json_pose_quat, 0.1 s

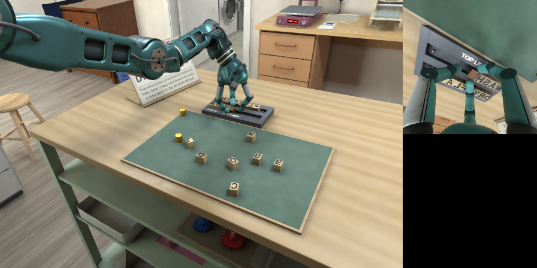R 665 -109 42, 7 -1 -100, 1 100 -1, 37, tips 0 -27 152, 23 13 152, -23 13 152. Base. Camera -90 -481 494, 69 46 -55, 52 -85 -6
{"arm": {"position": [0.665, -0.109, 0.042], "rotation": [0.033, 0.004, 0.999, -0.006], "gripper": 0.037, "thumb": [0.000, -0.027, 0.152], "index": [0.023, 0.013, 0.152], "middle": [-0.023, 0.013, 0.152]}, "base": [0.000, 0.000, 0.000]}

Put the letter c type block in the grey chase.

{"arm": {"position": [0.665, -0.109, 0.047]}}
